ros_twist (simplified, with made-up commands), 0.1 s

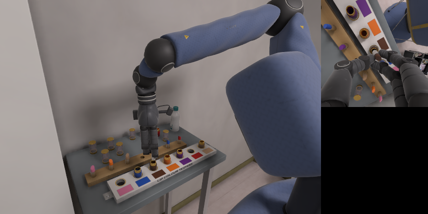R 468 66 94, -9 -4 -99, -92 38 7, 0, tips 0 -9 175, 15 19 178, -15 0 174. Base. Camera -24 258 469, 85 -39 -37, -41 -91 2

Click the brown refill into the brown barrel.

twist: {linear: {x: 0.004, y: 0.005, z: -0.010}, angular: {x: 0.14, y: 0.15, z: 0.00}}
gripper: {position: 0.000}
thumb: {thumb_x: 0.000, thumb_y: 0.000, thumb_z: 0.000}
index: {index_x: 0.000, index_y: 0.000, index_z: 0.000}
middle: {middle_x: 0.000, middle_y: 0.000, middle_z: 0.000}
cmd_vel: {linear: {x: 0.000, y: 0.000}, angular: {z: 0.00}}
